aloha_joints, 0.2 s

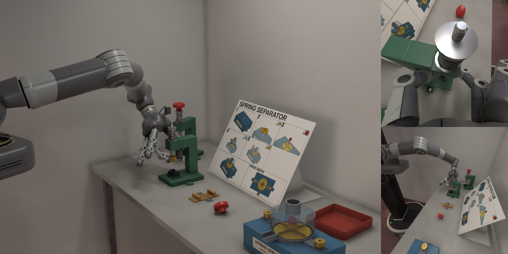R joints 29 76 60 79 128 -123 93, 677 -133 919, -11 -67 -73, -99 11 4, 32, tips 0 -29 176, 30 123 159, 0 27 178, -30 125 157. Torso joints 817. Base. Camera -626 -1369 1528, 72 64 -27, 65 -76 -3
[0.511, 1.331, 1.053, 1.373, 2.226, -2.151, 1.629, 0.21, 0.000, -0.029, 0.176, 0.030, 0.123, 0.159, 0.000, 0.027, 0.178, -0.030, 0.125, 0.157, 0.817, 0.000, 0.000, 0.000]

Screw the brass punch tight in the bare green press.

[0.512, 1.332, 1.056, 1.373, 2.227, -2.157, 1.635, 0.21, 0.000, -0.029, 0.175, 0.030, 0.126, 0.156, 0.000, 0.026, 0.178, -0.030, 0.125, 0.157, 0.817, 0.000, 0.000, 0.000]
